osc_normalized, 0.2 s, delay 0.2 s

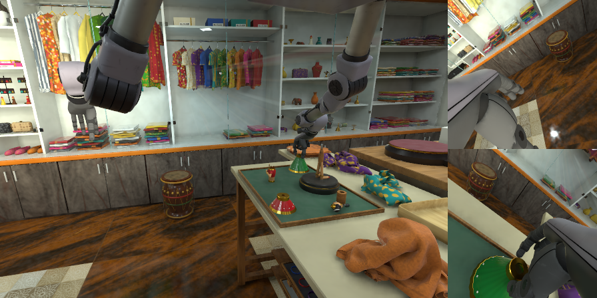R 523 -497 90, 0 0 -100, 97 -25 0, 23, tips 15 19 124, 23 72 125, 5 44 74, -11 40 66, -27 38 60. L 593 425 290, 0 0 -100, -100 0 0, 96, tips 15 12 123, 26 -105 124, 5 -106 125, -16 -106 122, -40 -102 103. Base. Camera -340 363 440, 87 -42 -26, -44 -90 -3

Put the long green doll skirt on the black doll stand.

[0.000, 0.000, 0.000, 0.000, 0.000, 0.000, 0.70, -0.003, 0.003, 0.001, -0.002, -0.021, 0.000, 0.000, 0.000, 0.000, 0.000, 0.000, 0.000, 0.000, 0.000, 0.000, 0.000, 0.000, 0.000, 0.000, 0.000, 0.000, -1.00, 0.000, 0.000, 0.000, 0.000, 0.000, 0.000, 0.000, 0.000, 0.000, 0.000, 0.000, 0.000, 0.000, 0.000, 0.000, 0.000, 0.000, 0.000]
